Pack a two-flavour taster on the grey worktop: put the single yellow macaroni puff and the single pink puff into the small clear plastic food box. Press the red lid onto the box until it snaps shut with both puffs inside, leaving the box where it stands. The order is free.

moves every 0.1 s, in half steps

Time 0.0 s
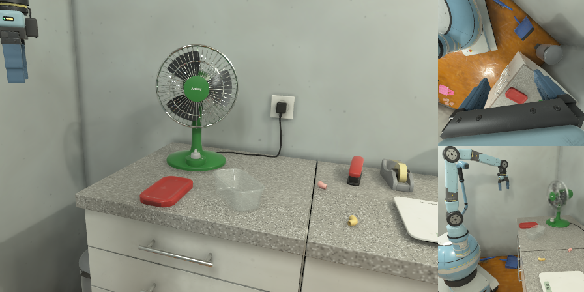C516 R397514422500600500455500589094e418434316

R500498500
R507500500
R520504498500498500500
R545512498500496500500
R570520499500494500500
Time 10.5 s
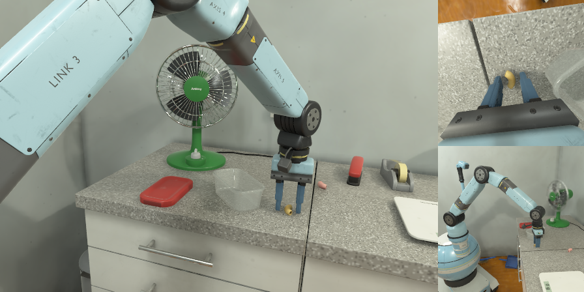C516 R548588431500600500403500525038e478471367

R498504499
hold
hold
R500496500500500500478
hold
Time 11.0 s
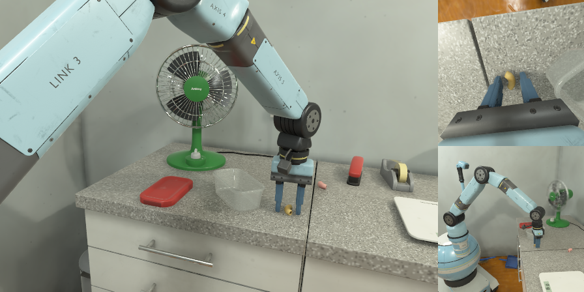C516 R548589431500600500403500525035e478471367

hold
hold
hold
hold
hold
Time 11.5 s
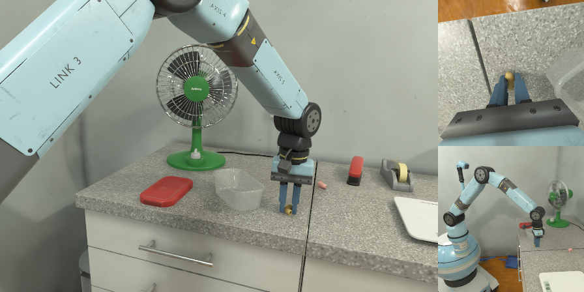C516 R548589431500600500403500525018e478471367

hold
R498486499
R498472499
R496448500500498500500
R489430503500496500500
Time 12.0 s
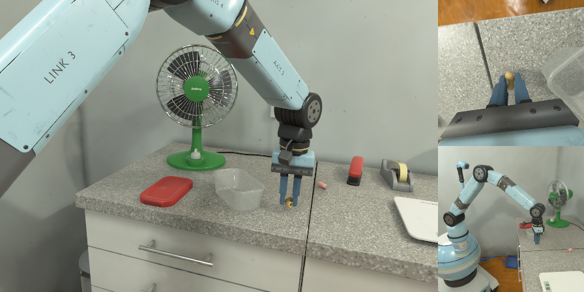C516 R547582431500600500403500524018e477469366

R467422509500492500500
R444428516500488500500
R421452524500482500500
R409476526500480500500
R412490525500482500500e456480500
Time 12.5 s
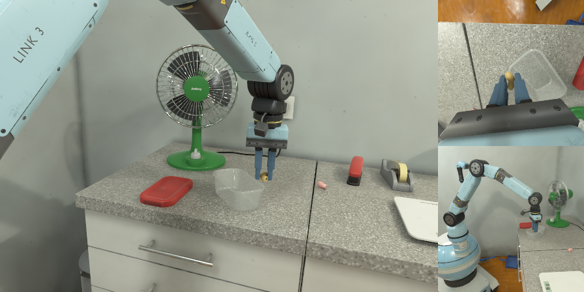C516 R529570437500600500401500510018e467460361

R423494520499486502500e462484501
R444498516499490502500
R464498509500494500500
R484496504
R495496501502498501500
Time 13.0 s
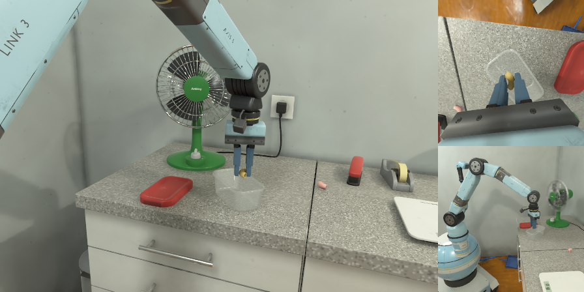C516 R519569440500600500400500503018e461457361

hold
hold
R498510499
R500524500498500499500
R500548500
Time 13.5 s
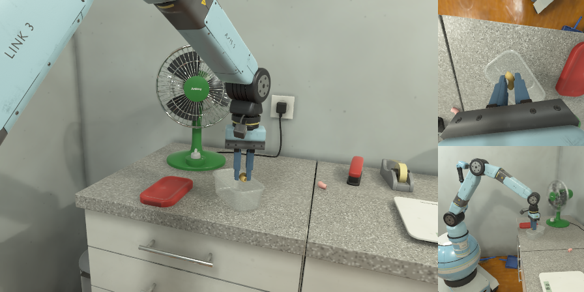C516 R519573440500600500400500503018e461458362

R500564500
R501564498
R498548499
R498532499
R498522499500500500510
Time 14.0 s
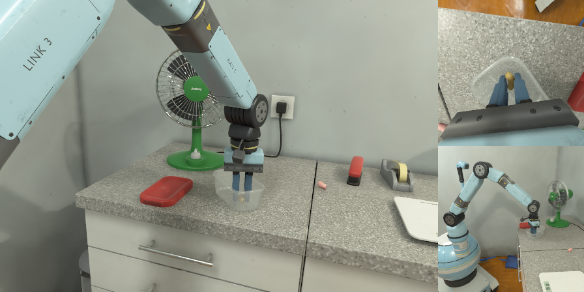C516 R519587440500600500400500503018e465463367

hold
hold
R500496500
R500498500
hold
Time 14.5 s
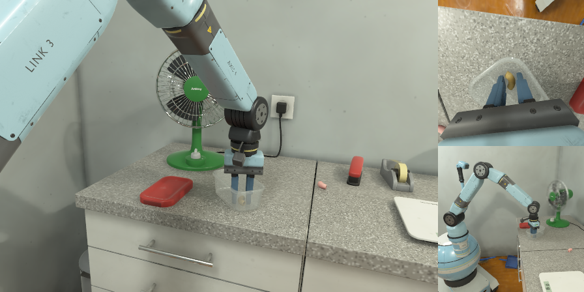C516 R519588440500600500400500503028e465464368

hold
hold
hold
hold
R498484499
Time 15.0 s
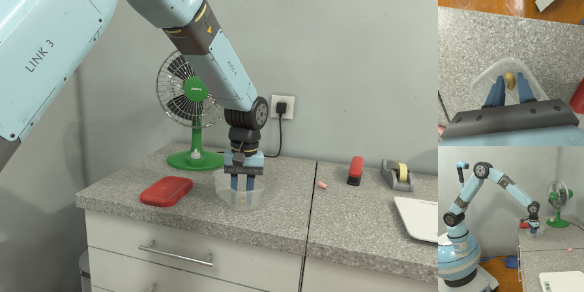C516 R519588440500600500400500503028e465464368

R500466500
R502438501
R508420502
R535424516502494497500
R568444535503488495510
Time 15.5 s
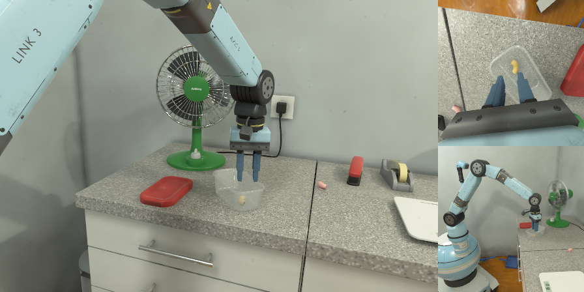C516 R524572442502600501400502500028e464460363

R590472545503484495500e539540529
R598490550503482495500
R602498552504482493500
R603498550504482493500
R600498551504482493500
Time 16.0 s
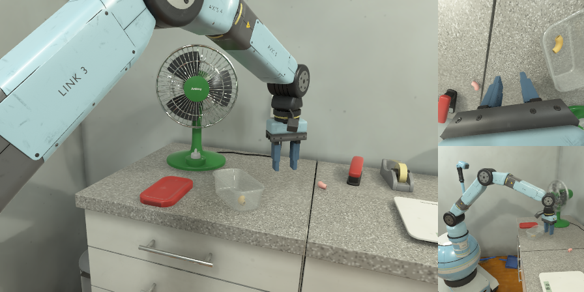C516 R551570456506600504402506484038e478474372

R602498552504482493500
R602496552507482492500
R600500551506482494500
R591508546506482494500
R576520540506482494500
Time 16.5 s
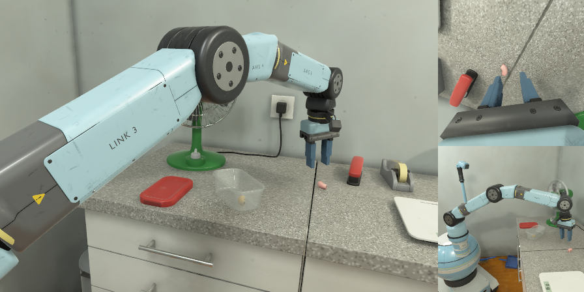C516 R577571469510599509406512468038e495501381

R546524524506486494500
R518526513504492498500
R502512504
hold
R498496499501500498500
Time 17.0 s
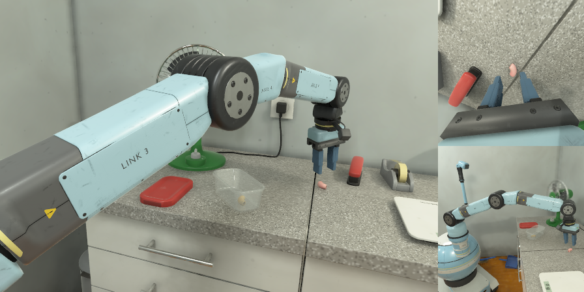C516 R581576471511599512408514463038e500511383

hold
hold
R498502499500504500500
R496508500499508502500
R495520501500516504500
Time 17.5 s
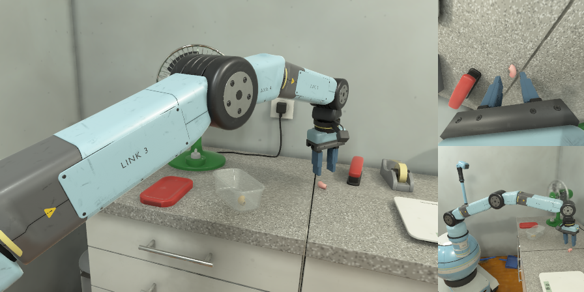C516 R581578471511599511407514467038e500511383

R495530504500520504500
R498540503501516503500
R500542504
R501532503500502500500
R499522502
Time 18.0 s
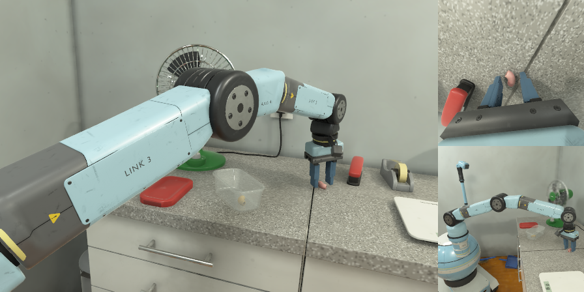C516 R581588472510599510404512476038e500516385

R500508500
hold
hold
R498494499500500500478
hold
hold
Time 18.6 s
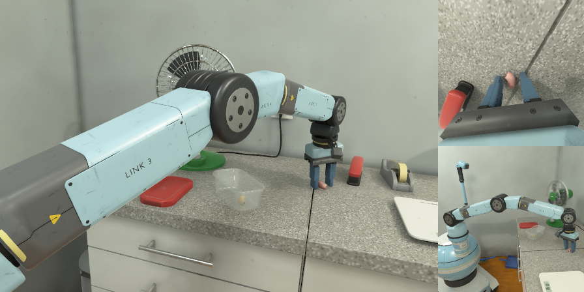C516 R581589472510599510404512476034e501517385

hold
hold
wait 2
R498496499500500500497
hold
hold
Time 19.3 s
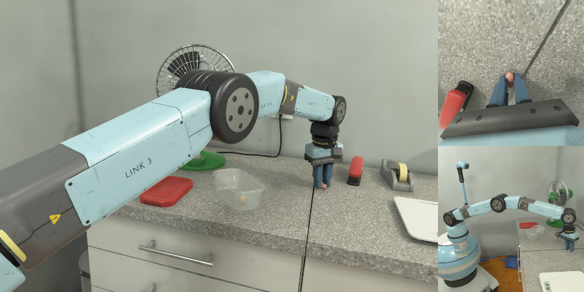C516 R581589472509599510404512476018e501517385

hold
hold
R498486499
R496470500500502500500
R488444497500506500500
R476428493499508502500
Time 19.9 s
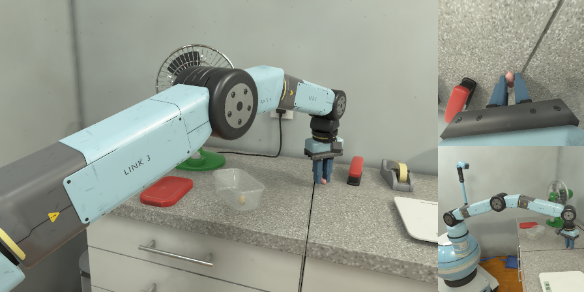C516 R580583472510599510403511478018e500514385

R451422485498510503500
R427434478495514504500
R408454472495516504500
R400478470495518504500
R395490469497516505500e429410482
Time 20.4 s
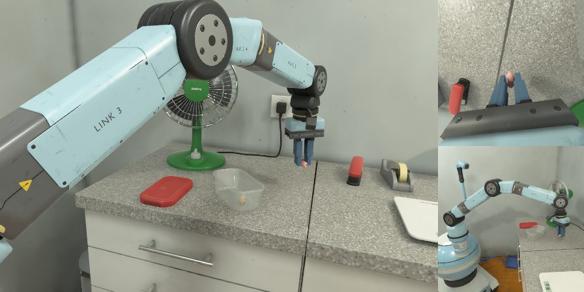C516 R561570467507600506401508491018e486489379

R395494469497516505500
R395496469497516505500
R395496469497514505500
R395496469497514505500
R395496469497516505500
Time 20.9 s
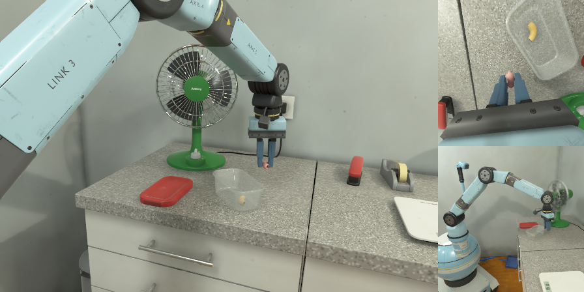C516 R533570459504600503400504505018e469471373

R402496473495514504500
R415496476497512505500
R438496483497508505500
R463496488498506503500
R482498494
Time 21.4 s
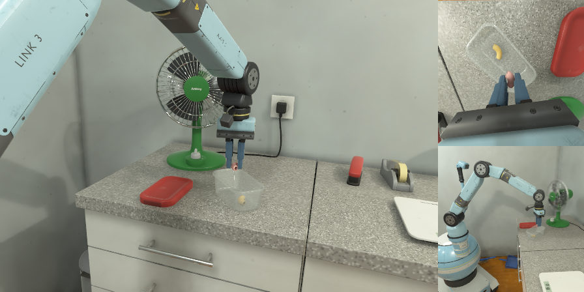C516 R514570453500600500401500515018e459462369

hold
hold
hold
hold
R499508502
R499524502
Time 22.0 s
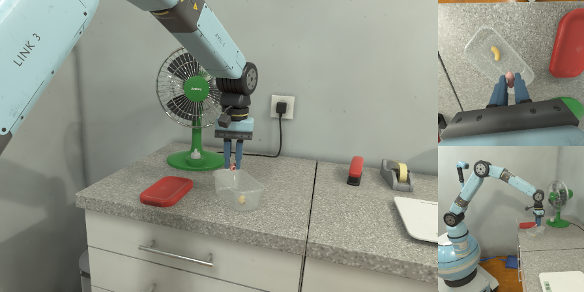C516 R513570453500600500401500515018e459462369

R497546501
R498560499
R498560499
R500548500
R498532499
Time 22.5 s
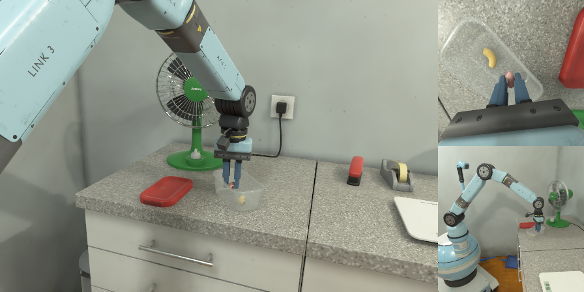C516 R513584453500600500401500515018e462467373

R499522497500500500510
R499508497
hold
hold
hold
hold
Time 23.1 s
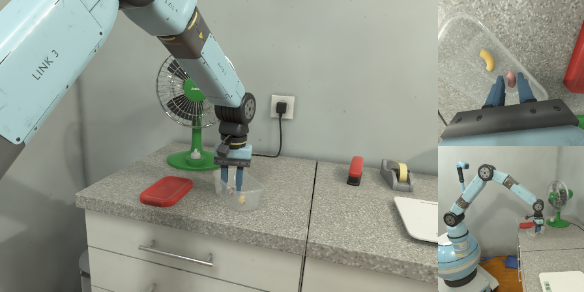C516 R513588453500600500401500515028e463468374

R500484500
R498466499
R496438500e481478485
R487420499
R453426498500506500500
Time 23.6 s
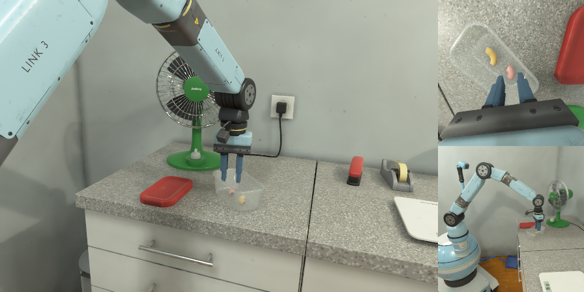C516 R513579453500600500401500515028e459464371

R420448495500512500503
R395472494500514500500
R391490492500514500500
R397512494498514499500
R417524496498514499500
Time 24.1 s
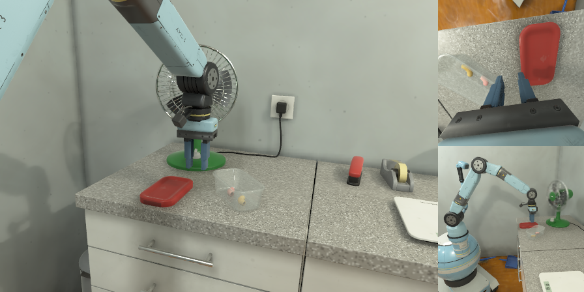C516 R487571452501600500404501527031e445455365

R448530498500510500500
R478526499
R494516499
hold
R500498500
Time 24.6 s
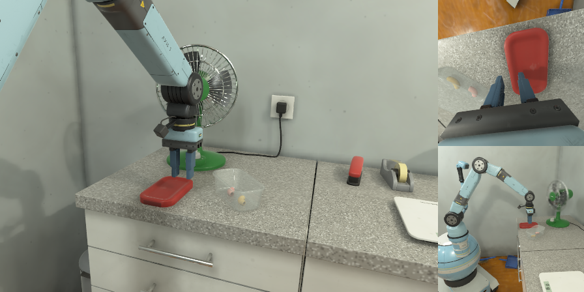C516 R480577451501600500405501531031e442456367

R500498500
hold
hold
R498504499
R497514498499502502500
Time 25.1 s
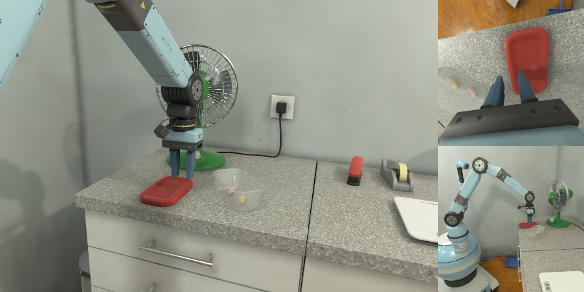C516 R480577451501600500405501531031e443456367

R496528495
R496536495
R498532496
R498520499
R500512500
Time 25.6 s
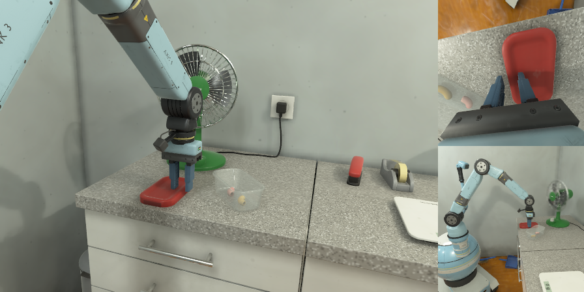C516 R479586451500600500405500532031e444458370

R500510500
hold
hold
R498498499500500500469
hold
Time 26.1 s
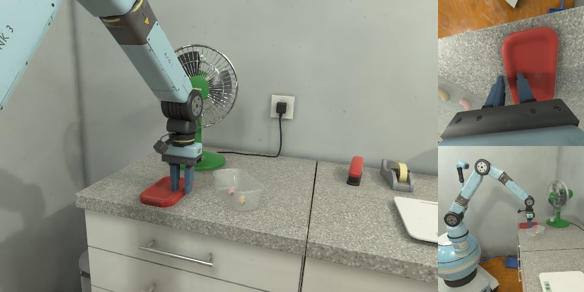C516 R480587451500600500405500532028e444459371

hold
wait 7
R500500500
hold
hold
R500488500500498500500
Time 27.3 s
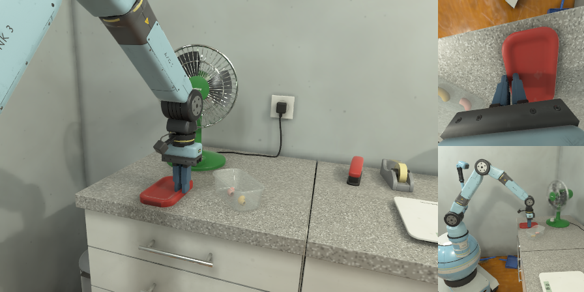C516 R480587451500600500405500532011e444459371

R503472499
R510442499502494501500
R521424500502488501500e499478469
R538422499502480501500e509482473
R551438500501474503500
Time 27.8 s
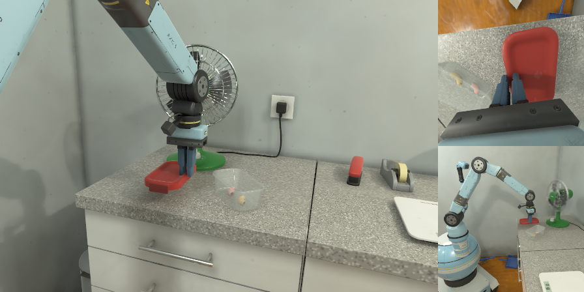C516 R484573451499600501403499523011e445455365

R564456498502468504500
R570472499502464504500
R582484499502462504500
R586492499501462505500
R592498498501464505500
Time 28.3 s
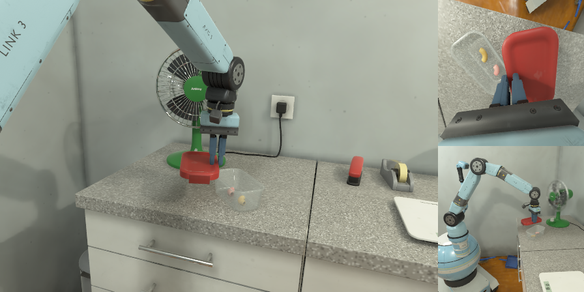C516 R504566451495600501401495490011e458458363

R592498498502464504500
R587498497502466504500
R575500497501470503500
R557502498501478503500
R536500498499486502500
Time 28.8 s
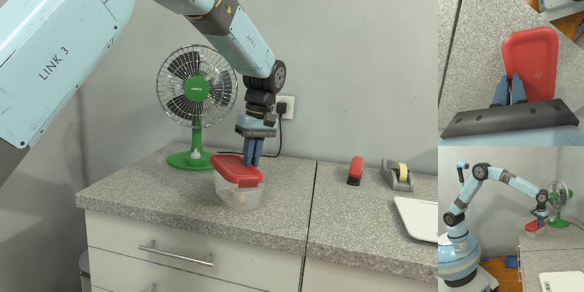C516 R525567450491600500408491462011e473466365

R517498498500494500500
hold
R500496500
hold
R498498499
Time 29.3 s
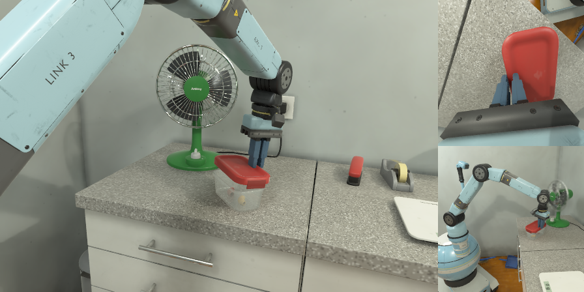C516 R528567450491600500409491460011e475467365

R498506499
R500516500
R500518500
R498514499
R496506500
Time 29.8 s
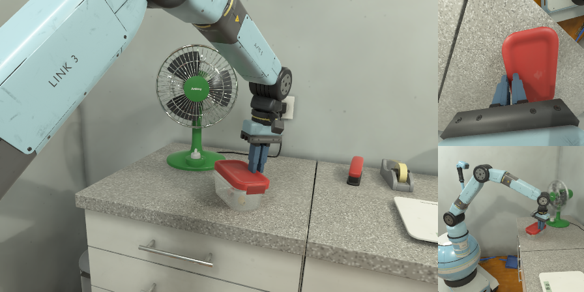C516 R528571450491600500409491460011e475468366

R493500500
R490496501
R492496502
R493496500
R493496500
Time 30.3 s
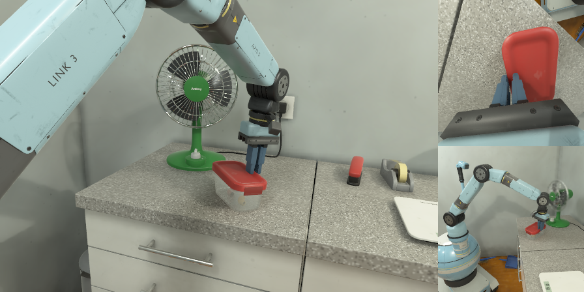C516 R527572451491600500409491460011e475468366

R495498501501500498500
R495500501501500494500
R495498501500500493500
R495498501500500493500
R497502501500500493500
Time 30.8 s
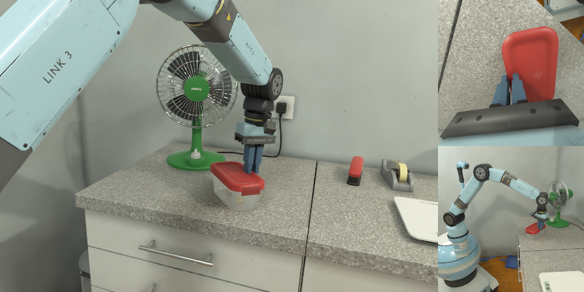C516 R525572451495600500409495460011e472467367

R496500500500500493500
R495502501501500494500
R496504500501500494500
hold
hold
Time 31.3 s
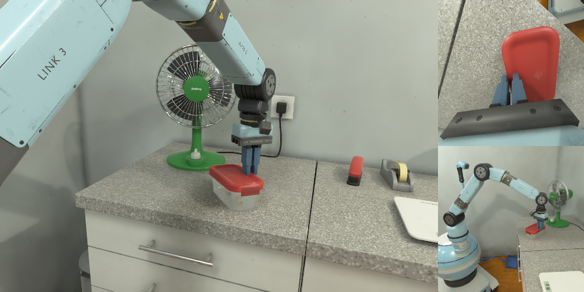C516 R524573451500600499409500459011e470466367

hold
R499492502
R499482502502500501500
R503472502498498503500
R509468505494498506500
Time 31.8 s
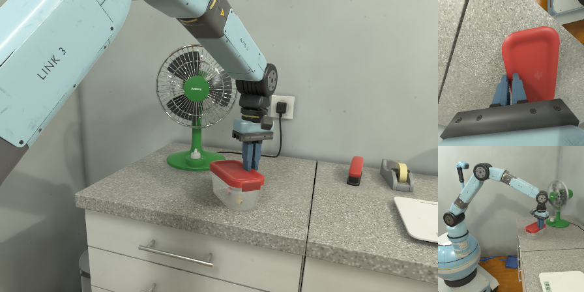C516 R525569452499600498409498459011e470466367

R510476506493498505500e505514515
R509486505495498504500
R505494503496498502500
R503496499
hold
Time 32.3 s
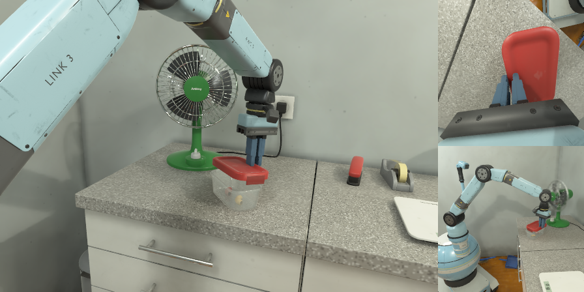C516 R527567453496600494410494458011e472469369

hold
R493506500
R487516499501502498500
R488518500
R494512499
